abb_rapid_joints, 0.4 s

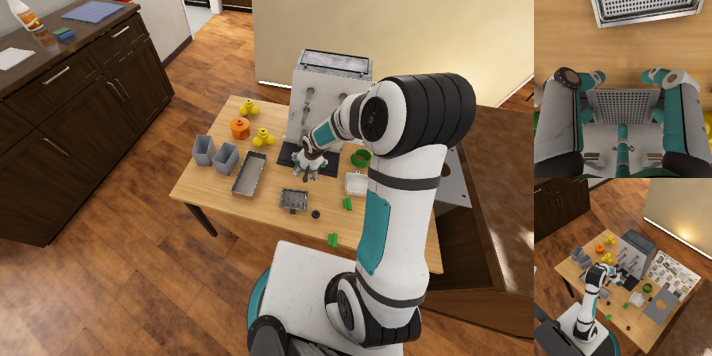R joints -22 31 116 -19 19 3, 561 174 70, 27 -1 -96, 79 58 21, 94, tips 0 -54 147, 51 -16 146, 34 46 147, -32 43 146, -55 -18 147. Torso joints 604. Base. Head 16 58. Camera 9 207 815, 51 14 -85, 28 -96 0
MoveAbsJ [-21.9,31.1,116.3,-18.5,19.2,3.3], vmax, fine, tool0;
g_MoveTo 93.8;
Set_thumb [0.0,-53.7,146.5];
Set_index [51.3,-16.5,146.5];
Set_middle [33.8,46.3,146.6];
Set_ring [-31.8,43.2,146.3];
Set_little [-54.6,-17.7,146.5];
Set_torso [603.9];
Set_base [0.0,0.0,0.0];
Set_head [16.0,58.1];

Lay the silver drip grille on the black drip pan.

MoveAbsJ [-21.3,32.5,114.1,-17.6,19.4,1.7], vmax, fine, tool0;
g_MoveTo 79.2;
Set_thumb [0.0,-53.9,146.6];
Set_index [51.6,-16.6,146.1];
Set_middle [0.9,17.3,133.6];
Set_ring [-31.7,43.4,146.3];
Set_little [-16.6,3.4,133.5];
Set_base [0.2,0.2,0.0];
